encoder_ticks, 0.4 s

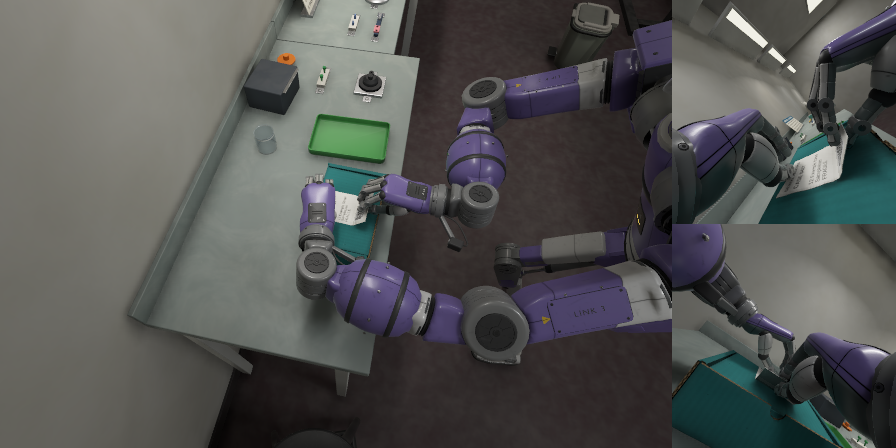R joints 95 10 -86 104 -19 -95 85, 585 81 90, 71 -2 -71, 71 -2 71, 0, tips 16 41 124, 20 52 125, 4 52 125, -12 50 121. L joints 96 24 -48 43 130 -68 -84, 674 69 90, 15 -66 -74, -16 72 -67, 11, tips 15 -35 123, 21 -61 126, 4 -62 125, -12 -62 122. Torso joints 342. Base. Camera 551 501 765, 11 -48 -87, -98 -21 -1
3125,2157,1066,3229,1828,972,3019,0,16,41,124,20,52,125,4,52,125,-12,50,121,3146,2323,1498,2537,3529,1271,1089,11,15,-35,123,21,-61,126,4,-62,125,-12,-62,122,342,0,0,2048

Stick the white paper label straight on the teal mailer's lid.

3125,2158,1067,3229,1829,973,3019,0,16,39,124,20,55,125,4,54,125,-12,52,121,3145,2320,1497,2530,3528,1270,1084,26,14,-20,126,21,-61,126,4,-62,125,-13,-62,122,341,0,0,2048
